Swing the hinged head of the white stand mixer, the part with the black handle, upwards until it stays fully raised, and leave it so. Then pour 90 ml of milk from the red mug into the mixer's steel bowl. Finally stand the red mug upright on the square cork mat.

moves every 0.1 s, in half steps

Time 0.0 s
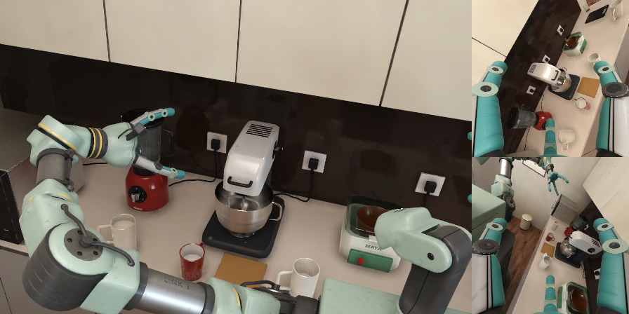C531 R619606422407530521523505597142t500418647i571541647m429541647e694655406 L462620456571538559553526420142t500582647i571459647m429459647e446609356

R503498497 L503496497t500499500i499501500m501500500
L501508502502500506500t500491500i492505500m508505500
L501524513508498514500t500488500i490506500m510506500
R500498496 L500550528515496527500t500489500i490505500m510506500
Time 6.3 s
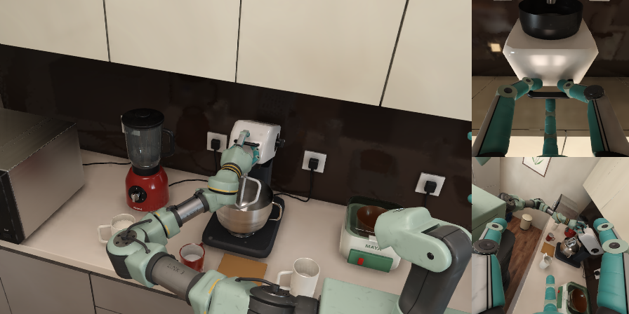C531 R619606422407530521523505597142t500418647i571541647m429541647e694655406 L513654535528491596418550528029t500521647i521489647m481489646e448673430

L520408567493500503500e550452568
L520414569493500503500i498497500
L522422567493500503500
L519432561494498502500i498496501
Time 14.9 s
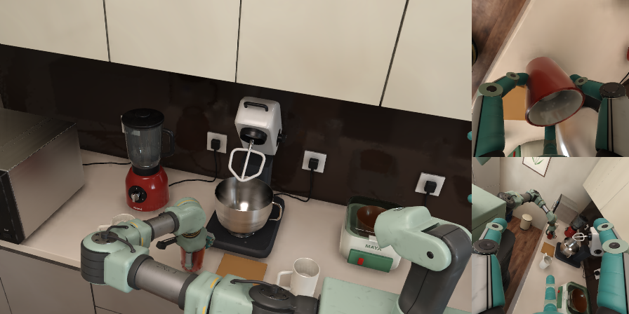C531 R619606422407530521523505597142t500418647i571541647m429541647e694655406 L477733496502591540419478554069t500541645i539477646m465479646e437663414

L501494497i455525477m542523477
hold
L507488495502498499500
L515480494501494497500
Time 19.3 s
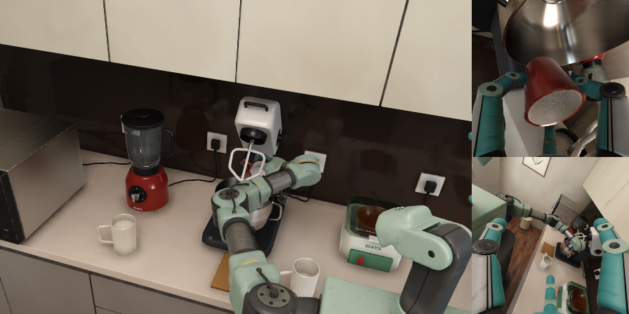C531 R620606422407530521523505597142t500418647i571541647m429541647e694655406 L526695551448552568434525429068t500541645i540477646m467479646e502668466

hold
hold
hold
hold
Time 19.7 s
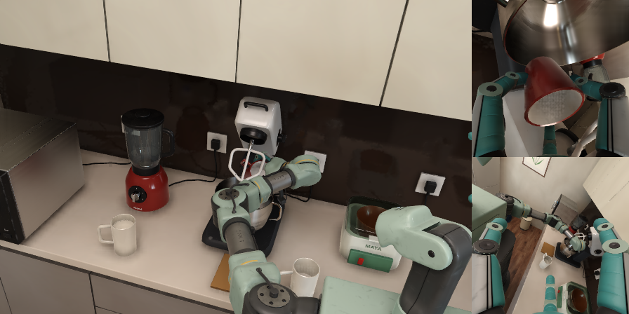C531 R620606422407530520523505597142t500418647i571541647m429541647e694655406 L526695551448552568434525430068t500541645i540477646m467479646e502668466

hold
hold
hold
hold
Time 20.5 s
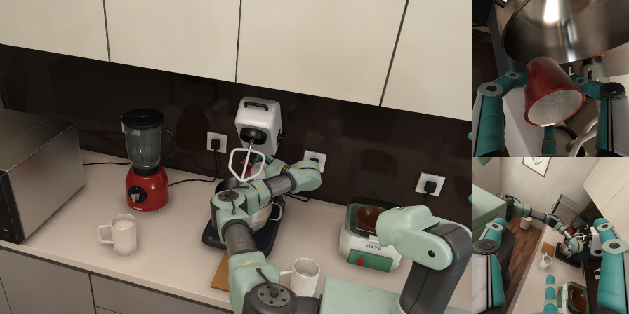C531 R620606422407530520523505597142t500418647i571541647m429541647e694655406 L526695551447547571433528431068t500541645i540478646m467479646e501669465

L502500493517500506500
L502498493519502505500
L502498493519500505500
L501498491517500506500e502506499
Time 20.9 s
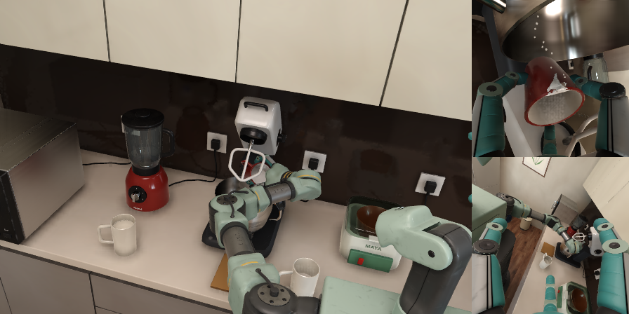C531 R620606422407530520523505597142t500418647i571541647m429541647e694655406 L526695551446537575432533435068t500541645i540478646m467479646e500672465

L501498491517500506500
L501498491519500505500
L500498494519500504500
L500500494517500506500
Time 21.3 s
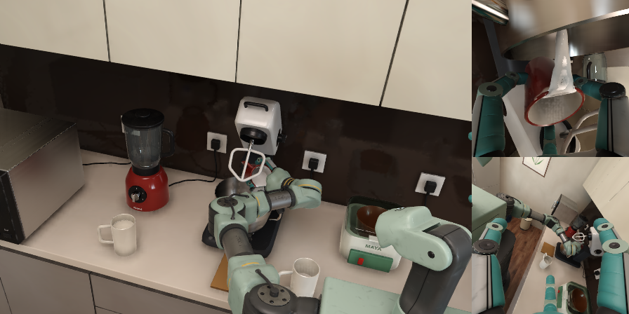C531 R620606422407530520523505597142t500418647i571541647m429541647e694655406 L526696550444526579431538439068t500541645i540478646m467479646e500674464

L500498494517500506500
L501500491517500506500
L503500490519500505500
L501500491517500506500
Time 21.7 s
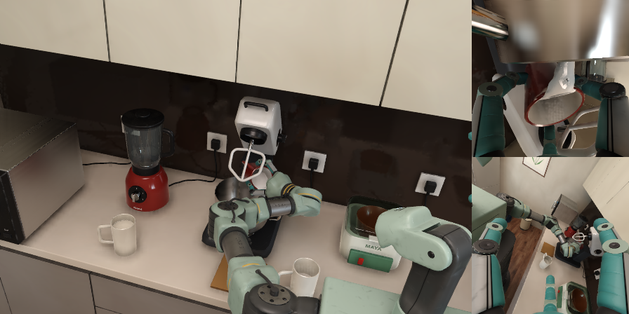C531 R620606422407530520523505597142t500418647i571541647m429541647e694655406 L526696550444516581429542443068t500541645i540478646m467479646e500677464

L502498493515500505500
L500498494510500503500
hold
hold
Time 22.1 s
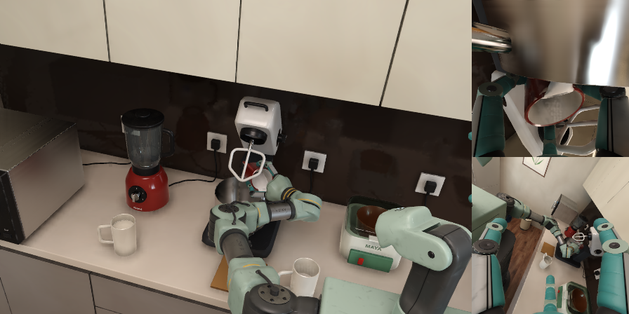C531 R620606422407530520523505597142t500418647i571541647m429541647e694655406 L526697549444510582428543445068t500541645i540478646m467479646e500679463

hold
hold
hold
hold
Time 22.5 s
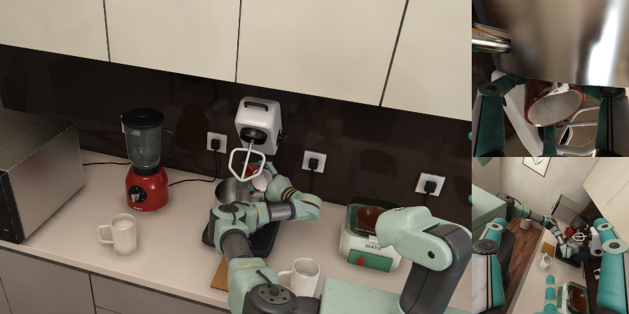C531 R620606422407530520523505597142t500418647i571541647m429541647e694655406 L526697549444510582429543445068t500541645i540478646m467479646e500679463

hold
hold
hold
hold
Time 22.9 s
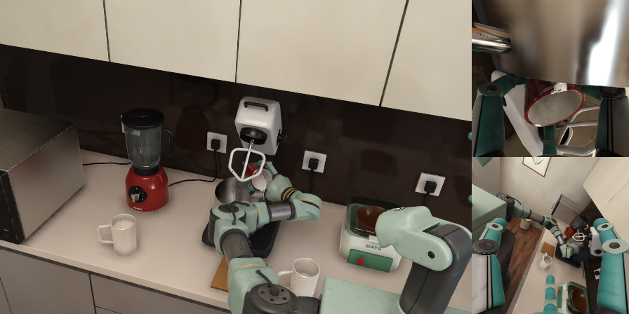C531 R620606422407530520523505597142t500418647i571541647m429541647e694655406 L526697549444510582429543445068t500541645i540478646m467479646e500679463

hold
L499496496500500500500
L497492499490500497500
L496490501477500492500
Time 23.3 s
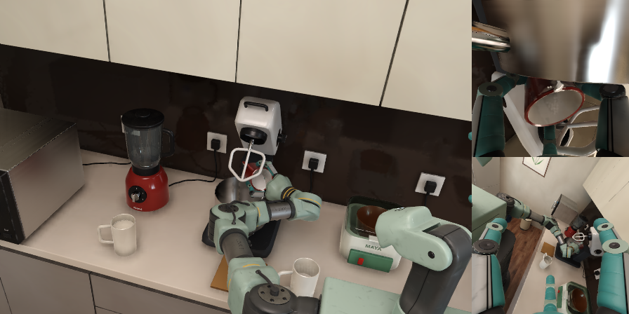C531 R620606422407530520523505597142t500418647i571541647m429541647e694655406 L526697549444514581429542444068t500541645i540478646m467479646e500678463

L497486503468500489500
L497486503463500488500
L499486503463500488500
L499488503463500488500
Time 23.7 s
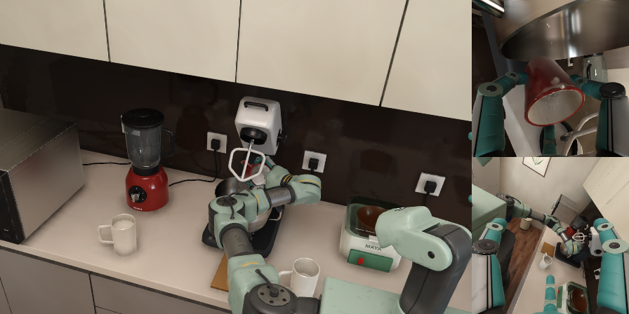C531 R620606422407530521523505597142t500418647i571541647m429541647e694655406 L526696551445535576432534435068t500541645i540478646m467479646e500673464

L501488502463500488500e516464507
L498488501466500490500e518464508
L499490498477500492500
hold
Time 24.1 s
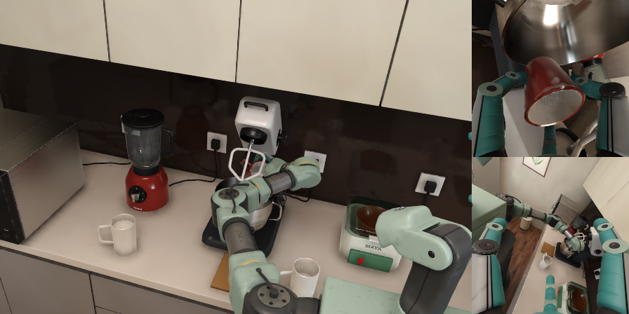C531 R620606422407530520523505597142t500418647i571541647m429541647e694655406 L526695551448551568433526430068t500541645i540478646m467479646e502668465

L500494496
L500494496500500500500
hold
hold
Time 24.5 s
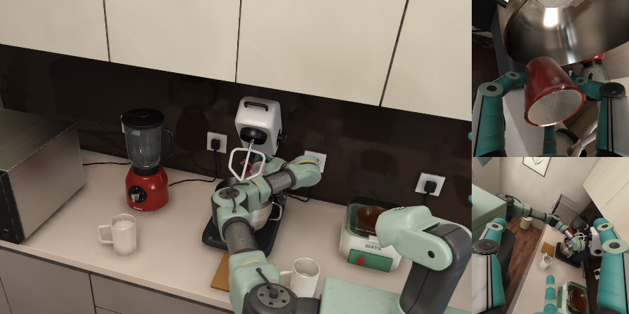C531 R620606422407530521523505597142t500418647i571541647m429541647e694655406 L526695551448551568434525430068t500541645i540478646m467479646e502667466

hold
hold
L498496494
hold
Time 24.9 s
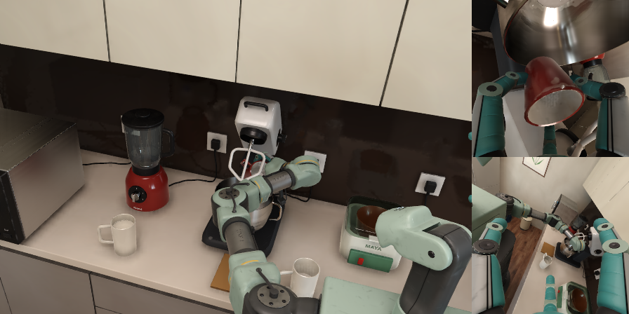C531 R620606422407530521523505597142t500418647i571541647m429541647e694655406 L526695551448551568434525430068t500541645i540478646m467479646e502667466

hold
L498494494
hold
hold
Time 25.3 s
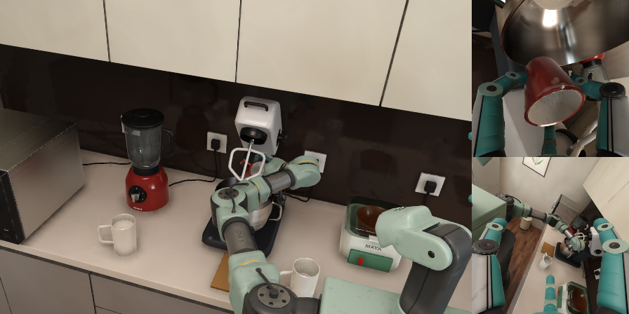C531 R620606422407530521523505597142t500418647i571541647m429541647e694655406 L525695551448551568434525430068t500541645i540478646m467479646e501667465

hold
L513492489499504498500
L524488480496506495500
L534484472495508493500
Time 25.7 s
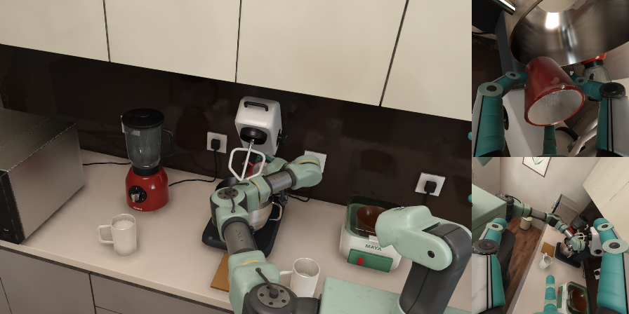C531 R620606422407530520523505597142t500418647i571541647m429541647e694655406 L528694549450553568432526431068t500541645i540478646m467479646e501667465

L537482468495510491500
L538482466495510491500
L538482464495510491500
L535484463495510491500
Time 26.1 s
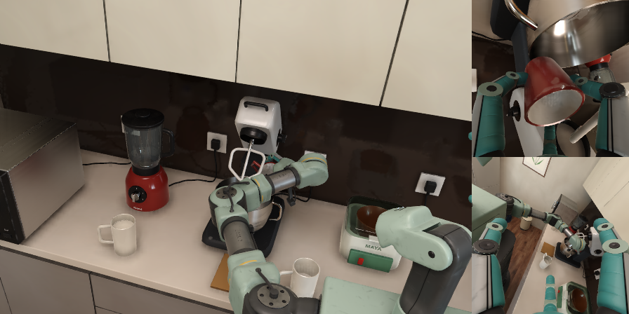C531 R620606422407530520523505597142t500418647i571541647m429541647e694655406 L535692544457558569430527434068t500541645i540478646m467479646e501667465

L535484463493510492500
L532484462493508492500
L531486458491508493500
L531488454490510491500
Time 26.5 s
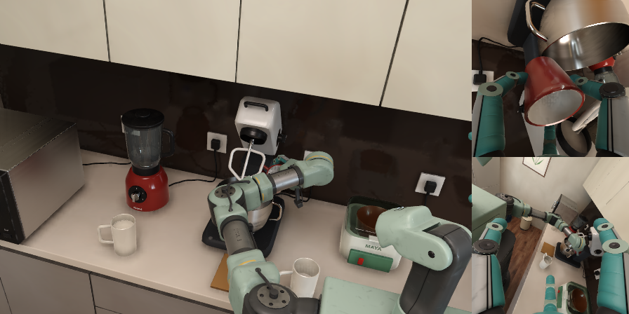C531 R620606422407530520523505597142t500418647i571541647m429541647e694655406 L540691539463563569428527436068t500541645i540478646m467479646e500666465

L531488447488510492500
L528490440484510491500
L525492430480510493500e491474499
L518496418474510493500
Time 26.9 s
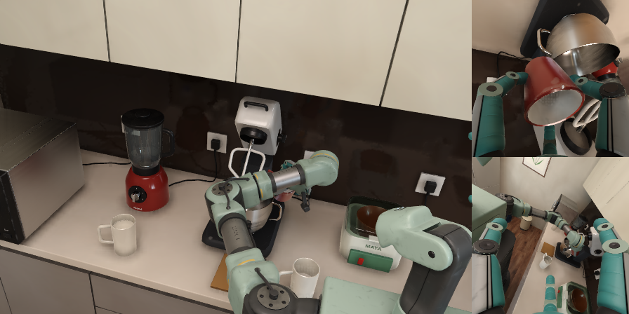C531 R620606422407530520523505597142t500418647i571541647m429541647e694655406 L546690528472572564425525439068t500541645i540478646m467479646e498663465

L508502405467510493500
L492510396462508496500
L471518391459508499500
L449532397456508502500
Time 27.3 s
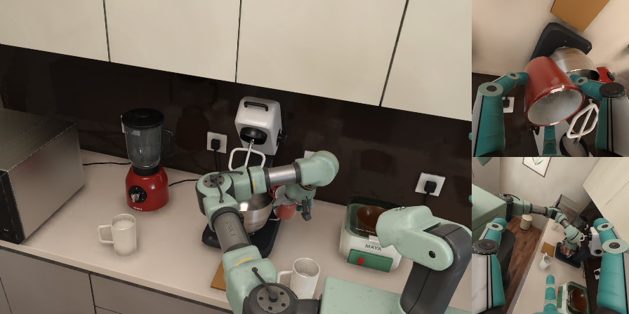C531 R620606422407530520523505597142t500418647i571541647m429541647e694655406 L544693510476584548422513439068t500541645i540478646m467479646e492656464

L430542409457510506500
L418554427461510509500e434520474
Re500502500 L412562444465512509500e433542470
L411576459471516509500
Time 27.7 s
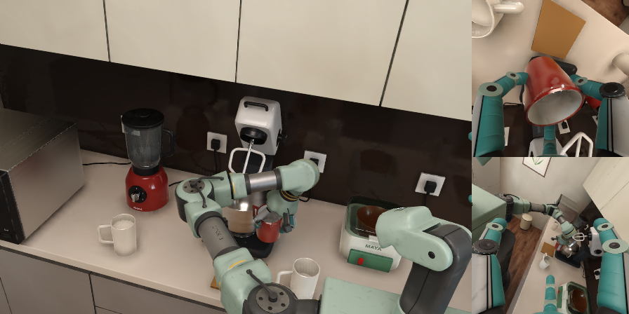C531 R620606422407530520523505597142t500418647i571541647m429541647e694655406 L531703497475592530417496444068t500541645i540477646m467479646e480657459

L414586471476520509500
L427598479482524509500
L440604485487528510500
L458600491491528505500
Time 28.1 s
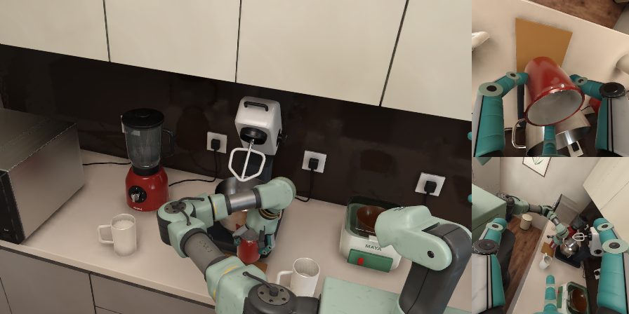C531 R620606422407530521523505597142t500418647i571541647m429541647e694655406 L518721494474594523411486458068t500541645i540477646m467479646e470670452

L472592494495526504500
L483574496497520503500
L492558495499516503500
L494542496500512500500e499542486
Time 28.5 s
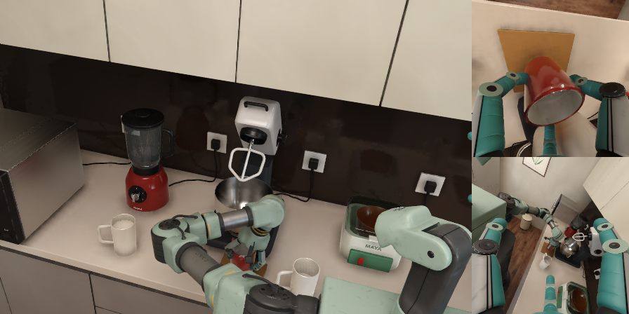C531 R620606422407530521523505597142t500418647i571541647m429541647e694655406 L515735494475594524406483469068t500541645i540477646m467479646e467680448

L497530497500510500500e498532488
L499516496
hold
hold
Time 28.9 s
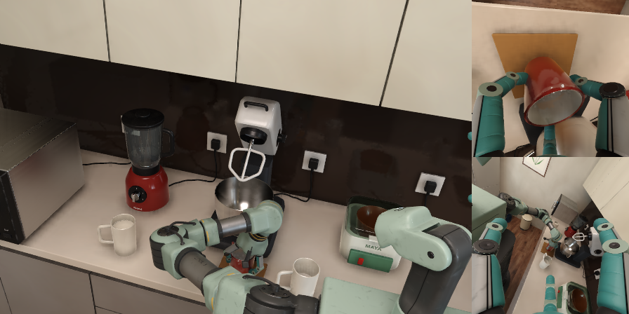C531 R620606422407530520523505597142t500418647i571541647m429541647e694655406 L515738494476594525405483472068t500541645i540477646m467479646e467684446

hold
hold
hold
L502494499
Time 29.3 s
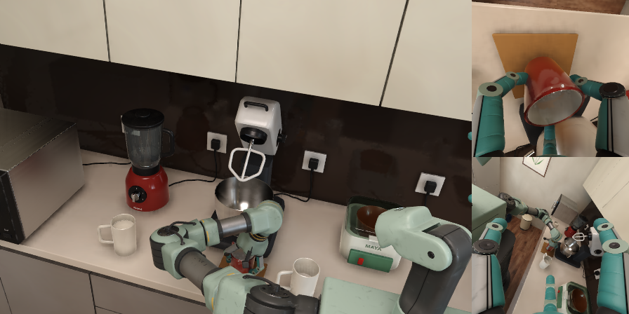C531 R620606422407530520523505597142t500418647i571541647m429541647e694655406 L515738494476594525405483472068t500541645i540477646m467479646e467684446

hold
hold
hold
L501496497
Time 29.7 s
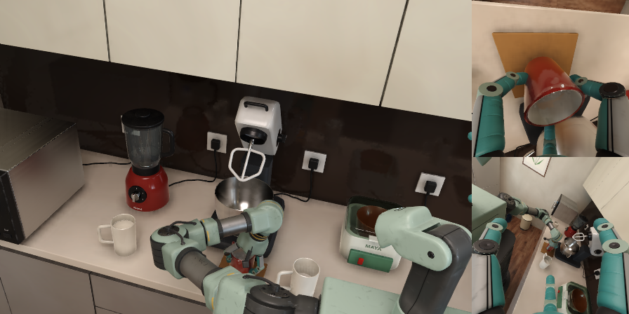C531 R620606422407530520523505597142t500418647i571541647m429541647e694655406 L515738494476594525405483472068t500541645i540477646m467479646e467684446

L501500497
L501504497502500499500
L501506497
L501506497
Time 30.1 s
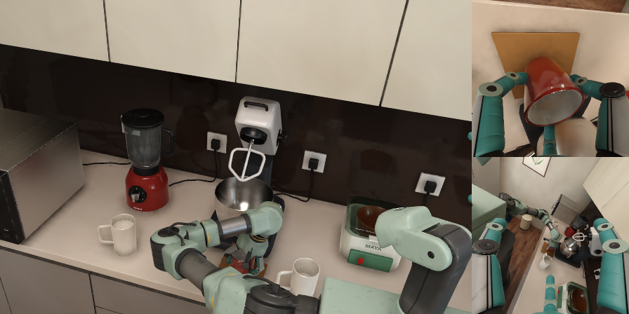C531 R620606422407530520523505597142t500418647i571541647m429541647e694655406 L515740494477594526405484472068t500541645i540477646m467479646e467685446

L500506496
L500506496
L501506497
L501506497
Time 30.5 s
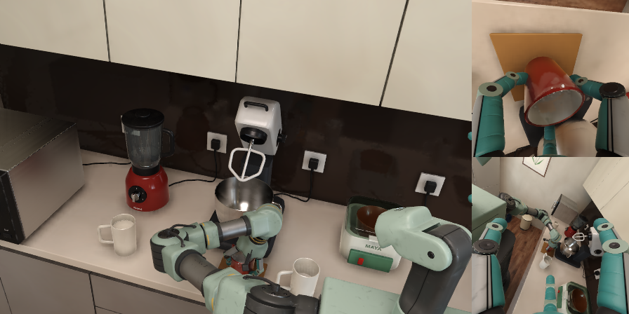C531 R620606422407530520523505597142t500418647i571541647m429541647e694655406 L515741494477594526405484472068t500541645i540477646m466479646e467686445

L501494497
hold
hold
hold
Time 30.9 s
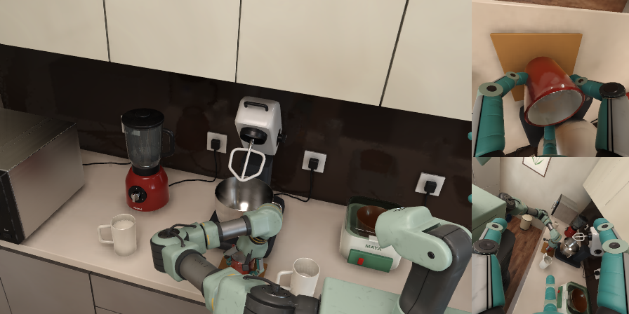C531 R620606422407530520523505597142t500418647i571541647m429541647e694655406 L515741494477594526405484472068t500541645i540477646m467479646e467686445

hold
hold
L500498496t500470490i459524481m538523480
L501496497t500487497i481511496m517510495
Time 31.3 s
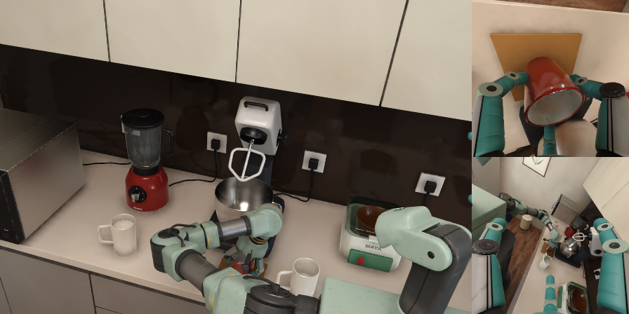C531 R620606422407530521523505597142t500418647i571541647m429541647e694655406 L515741494477594526405484472068t500541645i540477646m466479646e467686445

Lt500501500i500500501m500500501
Lt500502500i501499500m499499500
Lt500503500i502499500m498499500
Lt500503500i502499500m498499500
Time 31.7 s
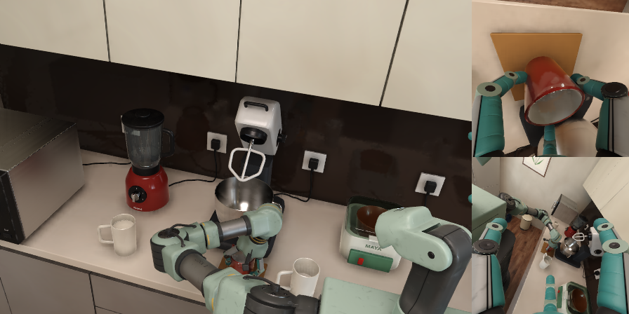C531 R620606422407530521523505597142t500418647i571541647m429541647e694655406 L515741494477594526405484472074t500544645i543476647m464477646e467686445

Lt500510501i508495500m488494500
Lt500514501i512493500m485492500
Lt500512501i508495500m487494500
Li502498500
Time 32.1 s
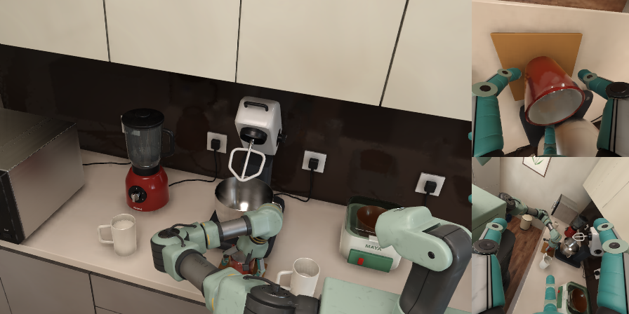C531 R620606422407530521523505597142t500418647i571541647m429541647e694655406 L515741494477594526405484472102t500558646i553470647m450470647e467686446

hold
hold
hold
hold
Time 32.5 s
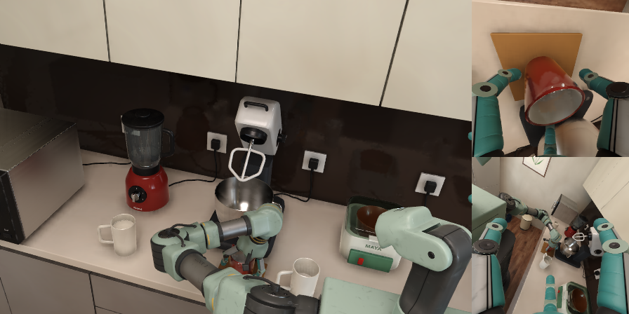C531 R620606422407530520523505597142t500418647i571541647m429541647e694655406 L515741494477594526405484472103t500559646i551470647m449470647e467686446

L499496496
hold
L499494498
L501494497
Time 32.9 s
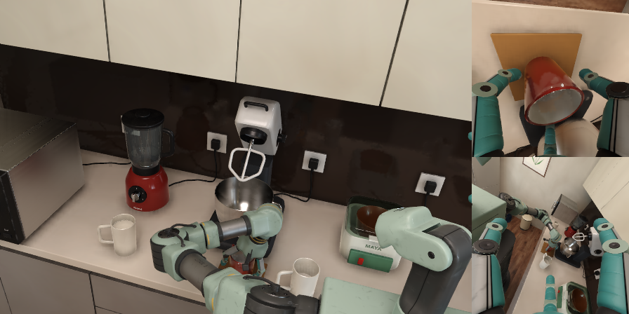C531 R620606422407530521523505597142t500418647i571541647m429541647e694655406 L515741494477594526405484472103t500559646i551470647m449470647e467686445

L501492497
L501484497
L500474496
L502458493
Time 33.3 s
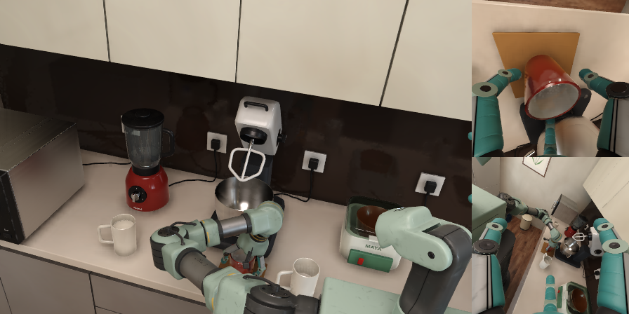C531 R620606422407530520523505597142t500418647i571541647m429541647e694655406 L515738494477594526405484472103t500559646i551470647m449470647e467685446

L503446492
L505430485
L505418479
L504414466
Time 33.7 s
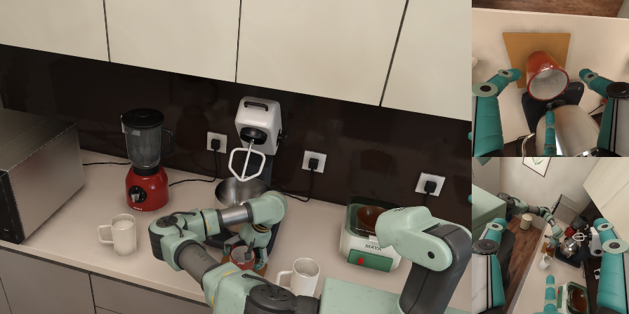C531 R620606422407530520523505597142t500418647i571541647m429541647e694655406 L516726492477594526405484472103t500559646i551470647m449470647e466678447

L505416457
L503426454
L502438456
L501454463
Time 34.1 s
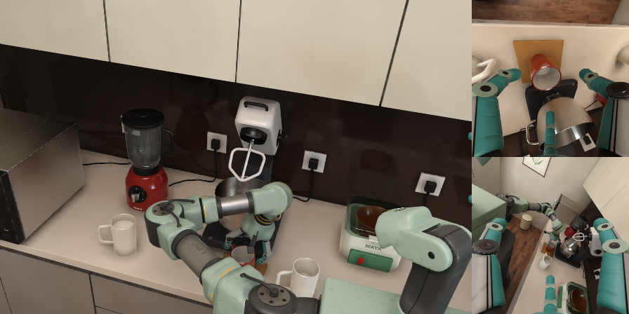C531 R620606421407530520523505597142t500418647i571541647m429541647e694655406 L517714484477594526405484472103t500559646i551470647m449470647e464667448

L499466470
L499478481
L500488489
hold
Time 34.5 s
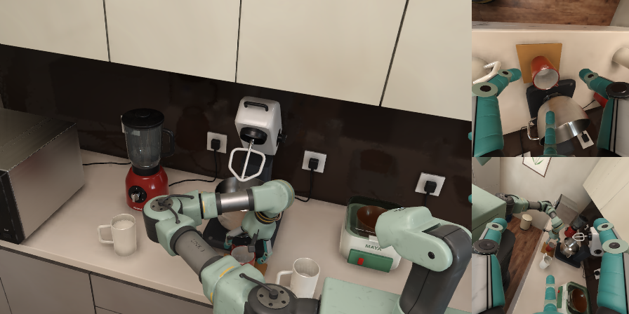C531 R620606422407530520523505597142t500418647i571541647m429541647e694655406 L516711482477594526405484472103t500559646i551470647m449470647e463663448

hold
hold
hold
hold
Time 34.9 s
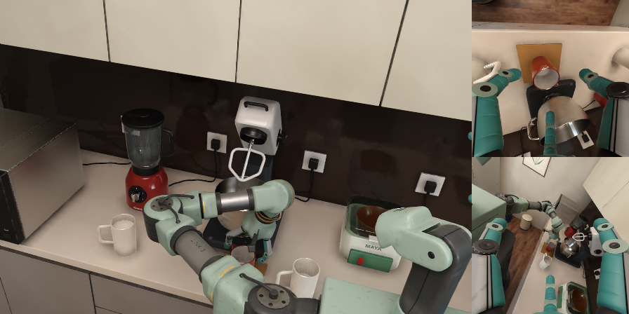C531 R620606422407530520523505597142t500418647i571541647m429541647e694655406 L517711482477594526405484472103t500559646i551470647m449470647e463663448

hold
hold
hold
hold
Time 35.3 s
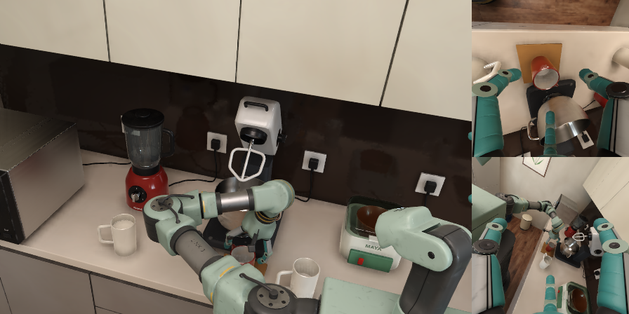C531 R620606422407530521523505597142t500418647i571541647m429541647e694655406 L517711482477594526405484472103t500559646i551470647m449470647e463663448

hold
hold
hold
hold
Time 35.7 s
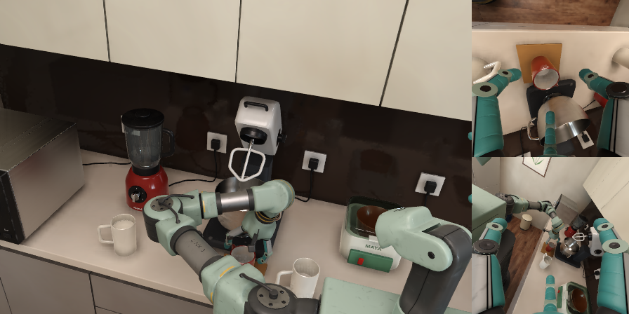C531 R620606422407530521523505597142t500418647i571541647m429541647e694655406 L517711482477594526405484472103t500559646i551470647m449470647e463663448

hold
hold
hold
hold
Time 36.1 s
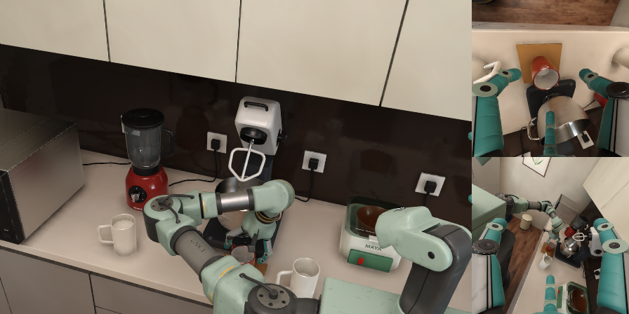C531 R620606422407530521523505597142t500418647i571541647m429541647e694655406 L517711482477594526405484472103t500559646i551470647m449470647e463663448

done
